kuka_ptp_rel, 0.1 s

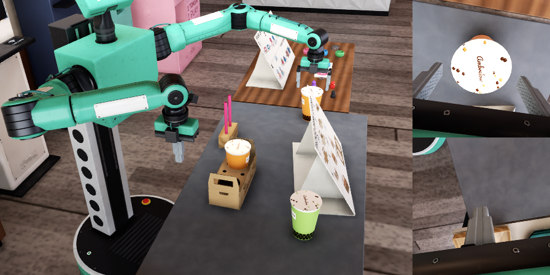R joints 120 51 -108 98 -70 93 -59, 582 -298 309, -1 0 -100, 97 25 -1, 0. L joints 104 62 -111 70 99 -84 -70, 641 573 160, 0 -1 -100, 97 24 0, 110. Torso joints 604. Base. Camera 1229 -1093 1028, -48 69 -54, 84 54 -5

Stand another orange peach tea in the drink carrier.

L: PTP_REL {A1 -1.19, A2 0.00, A3 0.11, A4 -0.13, A5 -0.15, A6 1.06, A7 -0.10}
